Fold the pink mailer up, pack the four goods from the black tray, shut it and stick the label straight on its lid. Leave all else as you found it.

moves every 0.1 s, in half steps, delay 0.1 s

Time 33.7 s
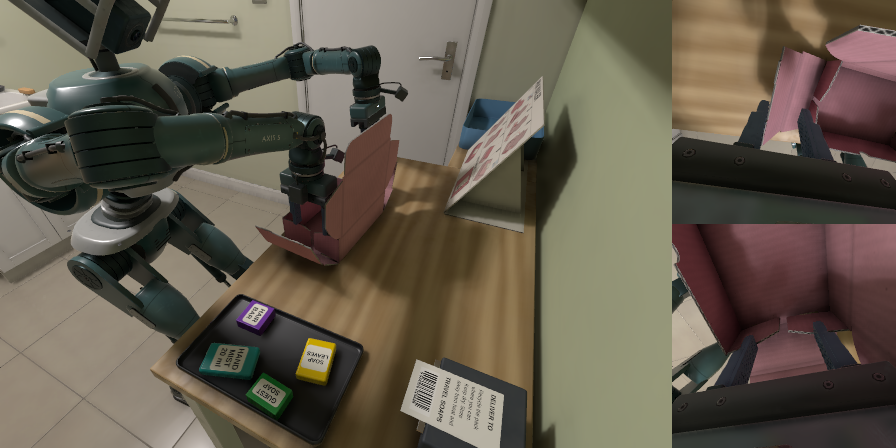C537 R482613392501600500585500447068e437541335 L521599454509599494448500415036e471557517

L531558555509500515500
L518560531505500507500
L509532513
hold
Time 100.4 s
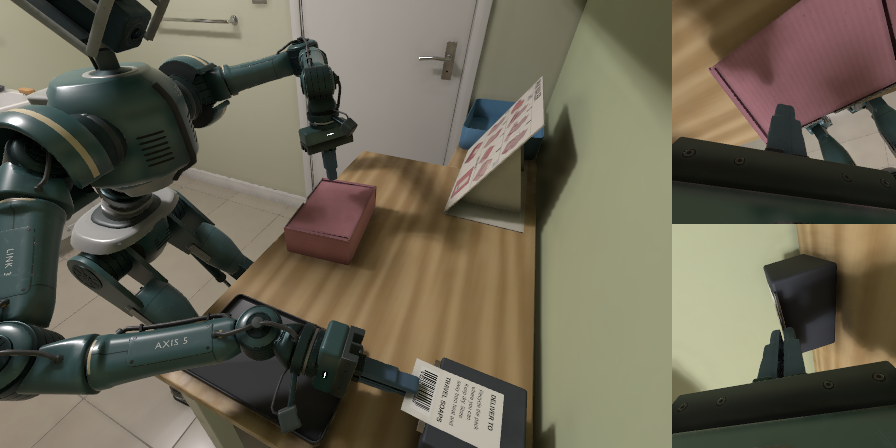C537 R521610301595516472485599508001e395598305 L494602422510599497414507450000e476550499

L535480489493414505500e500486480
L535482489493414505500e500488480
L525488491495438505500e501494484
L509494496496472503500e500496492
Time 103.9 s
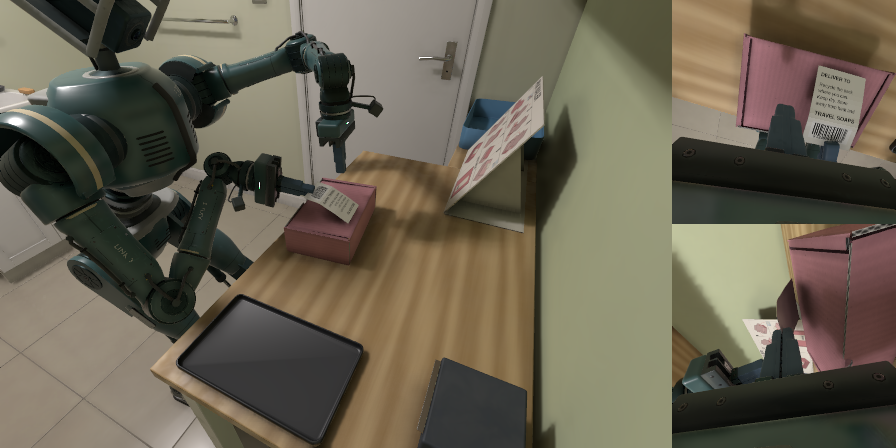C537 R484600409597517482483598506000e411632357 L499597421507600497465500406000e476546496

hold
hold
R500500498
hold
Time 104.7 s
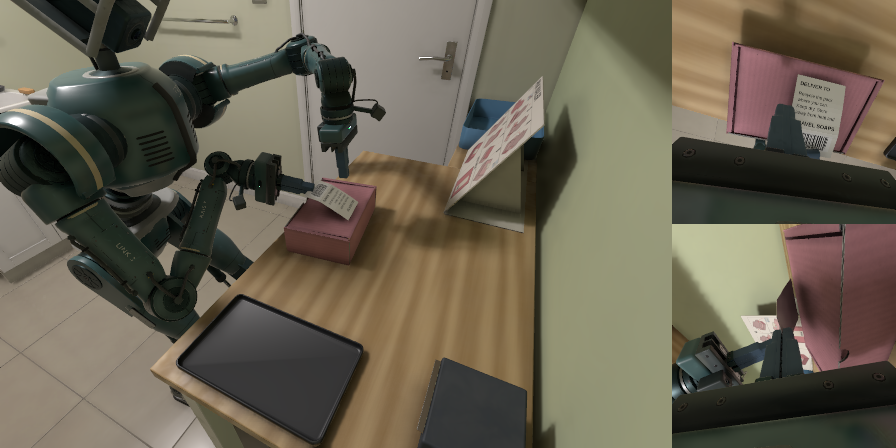C537 R484601410597517484483598506000e411633359 L501598417509599496465500406000e477547492

R500520500500498500500 L507544433
R500524502 L502548459499500496500
R500522502 L500546480500500498500
R500520500 L500540492
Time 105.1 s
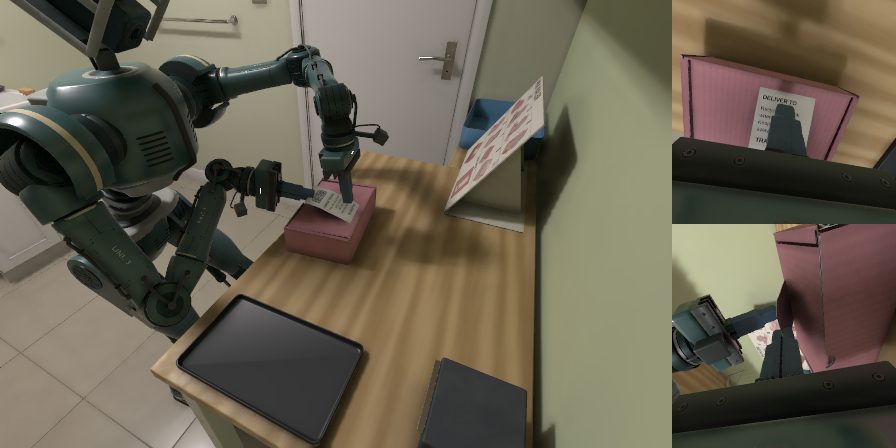C537 R484605409597517485483598506000e408633357 L503608403514599495465501406000e478551479

R500514500 L500534498e502510498
L500528500
R500500500500500500511 L500518500
R500496500
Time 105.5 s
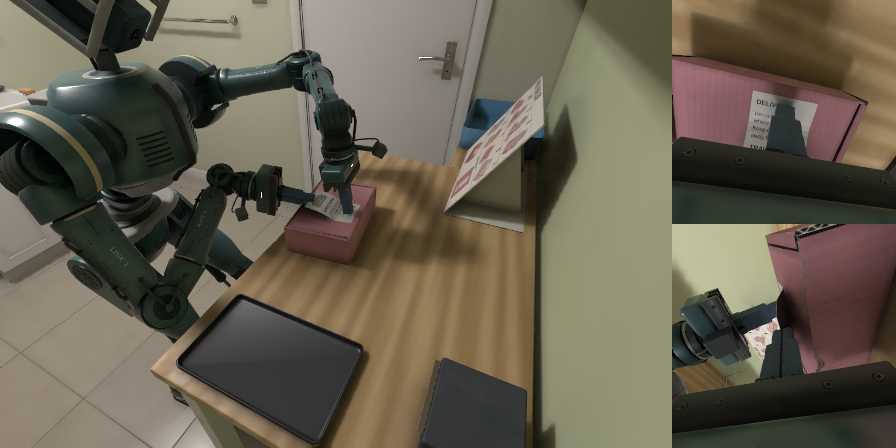C537 R484608409597518485483598506000e406634356 L502613402514599495465500406000e478554479

R492494502500500500509e504498499
R478490502e500500502
R460486506500500500511e493504507
R445482509e489510514
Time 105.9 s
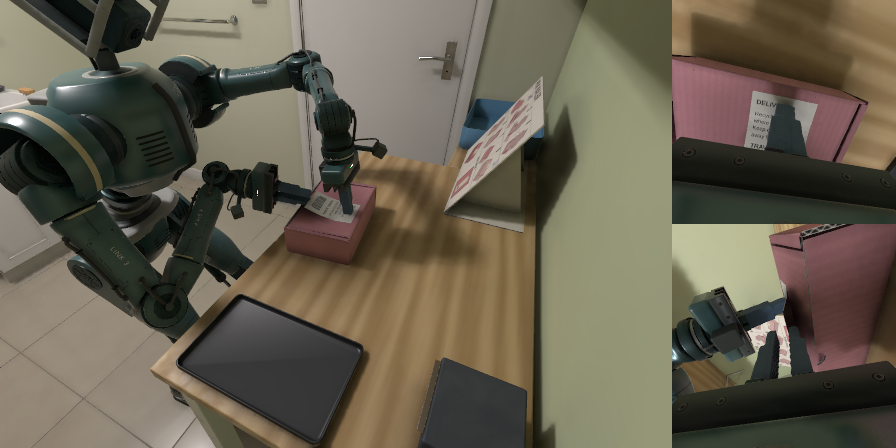C537 R480606410597517485483598506017e407634356 L502613402514599495465500406000e478554479

R449470490499510494528e480514520 L500504500
R469456455497526482500e468518525 L500490500
R480444430493538473500e464518525 L479482508501500504500
R477438423488542470500e476512515 L443484521504500511500
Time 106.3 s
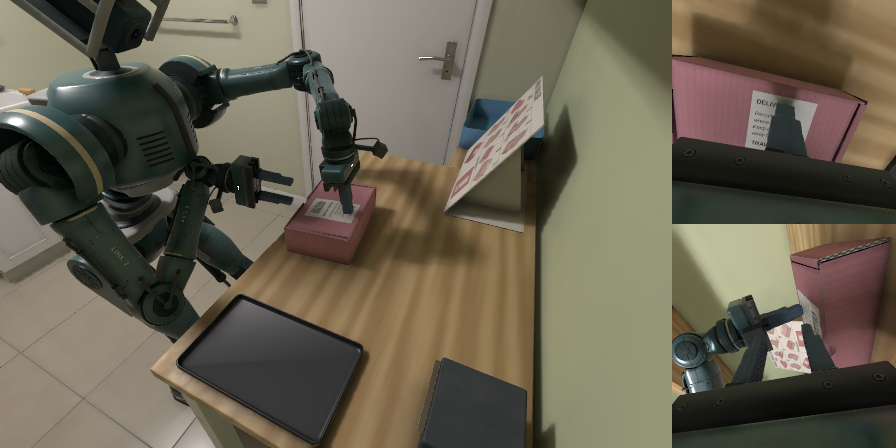C537 R472600406597512477489599506042e402637360 L503613402514599495465500406000e478553478

R465450423489546476500e480510514 L436502525505500515500
R456474419493550487500e461516528 L466524515
R445492419497554496500e456518533 L491530504
R436500423498554500500e475508519 L500518500
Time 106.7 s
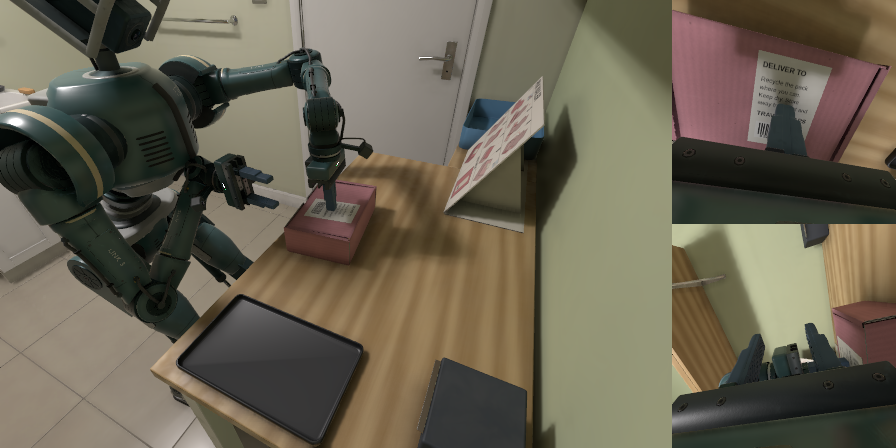C537 R465590390585494447507600500050e396640364 L493613406507600497465500406000e478553482

R446502441498542500500e494502503 L498504500
R474502470500522500500 L498488500
L479480506503500506500
L449484518504500511500
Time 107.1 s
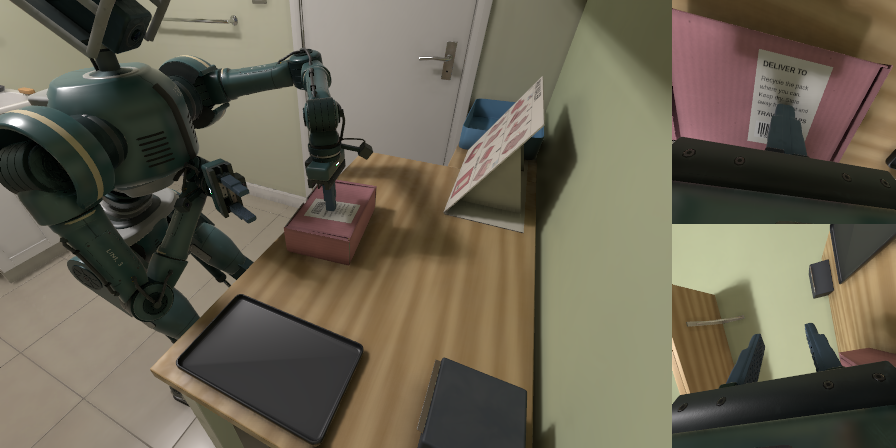C537 R455590378566494425506600497050e393641366 L492612406506600497465500406000e478553482

L443504521504500511500
L470524512504500507500
L492530502
hold
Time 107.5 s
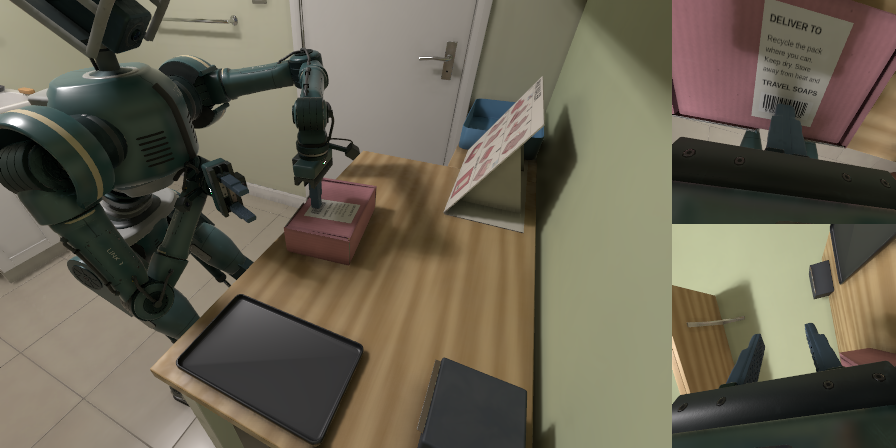C537 R455590378566494425507600497050e393641367 L484613409500600500465500406000e479554484

hold
hold
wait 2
R502500498
R501500496
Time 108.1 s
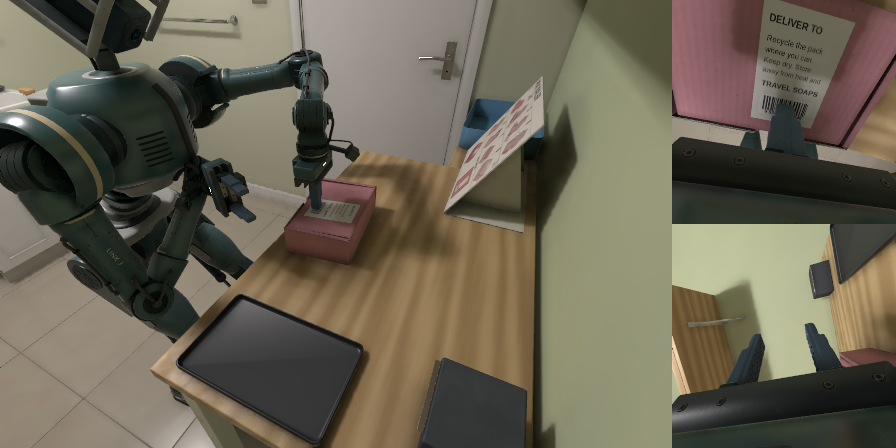C537 R455590378566493425507600497050e393641367 L484614409500600500465500406000e479554484

hold
hold
hold
L500486500
L500458500500500500540e495472505
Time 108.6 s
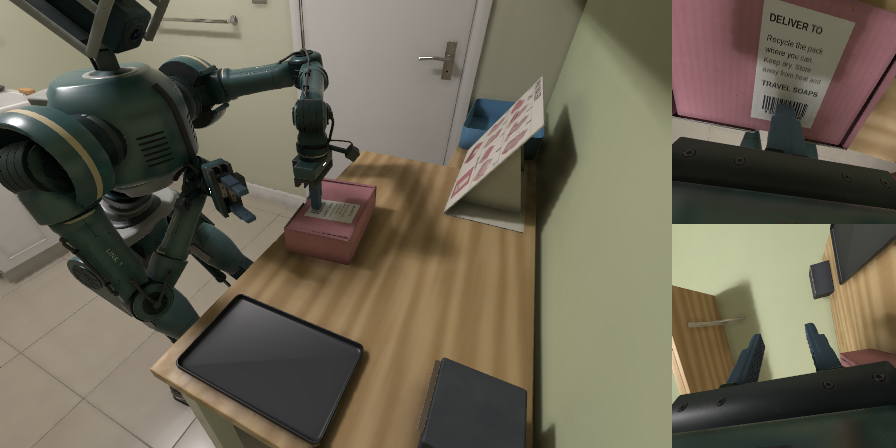C537 R455590378566493425507600497050e393641366 L484614409500600500465500406000e479554484

L501426506498500500540
L501414516500500500540
L506422540500500500540
L508438564500500500540
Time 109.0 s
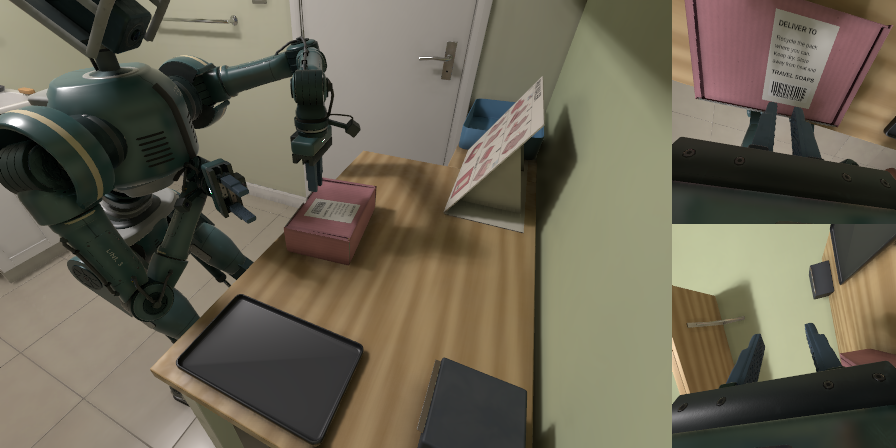C537 R455590377566494425507600497050e393641366 L484599412500600500465500406023e477548486

L509454580500500500540
L511466588500500500540e482488577
L509470590500500502535e477488580
L509472590
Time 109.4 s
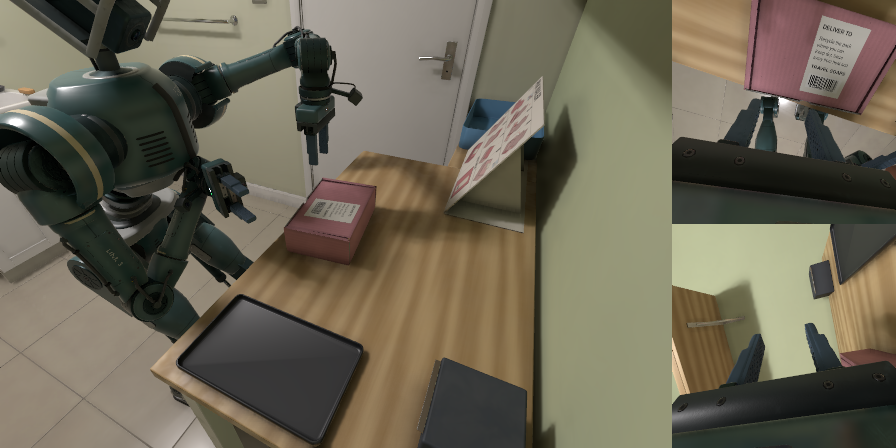C537 R455590377566494425507600497050e393641366 L486591426500600500465500406054e474544501

L509472590
L508474584
L504484554
hold
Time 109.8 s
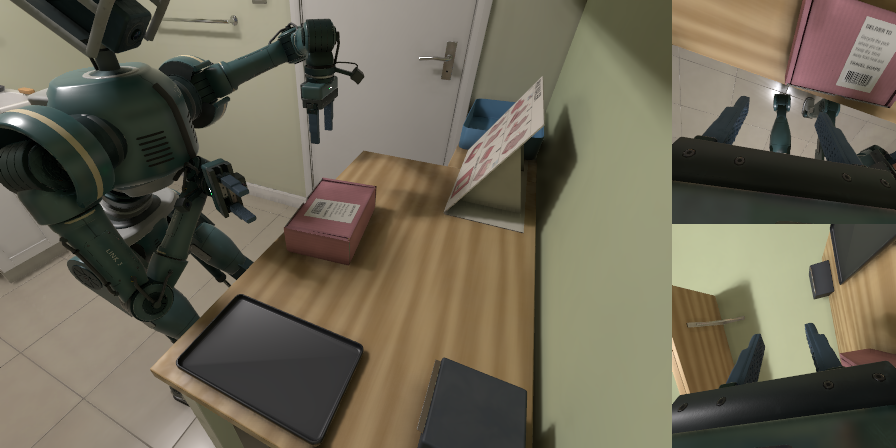C537 R455590378566494425507600497050e393641366 L488584447499600500465499406080e469544517

hold
hold
hold
hold
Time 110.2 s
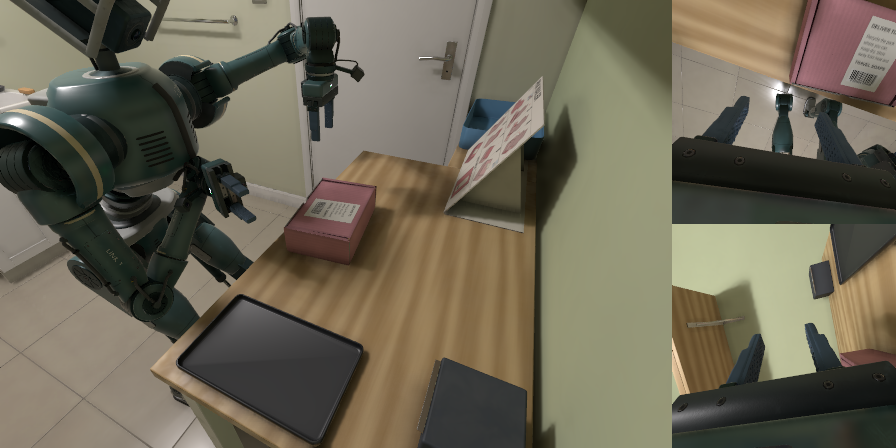C537 R455590377566494425507600497050e393641366 L488584448499600500465500406080e468544518

hold
hold
hold
hold
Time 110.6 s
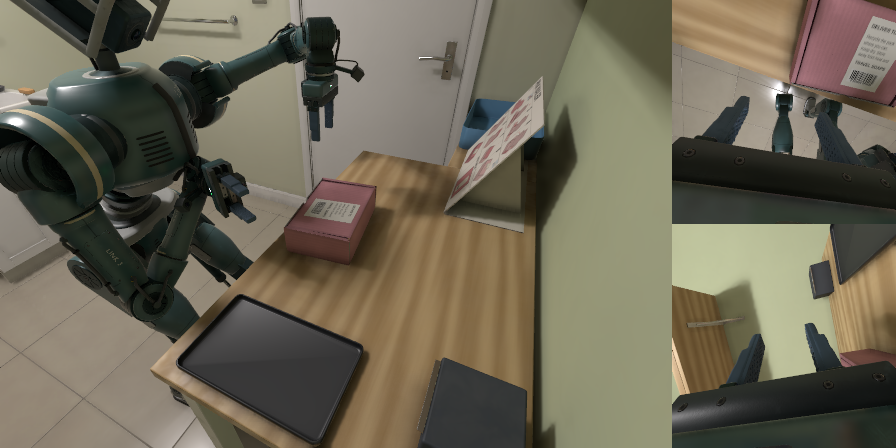C537 R455590377566494425507600497050e393641366 L488584448499600500465500406080e468544518

hold
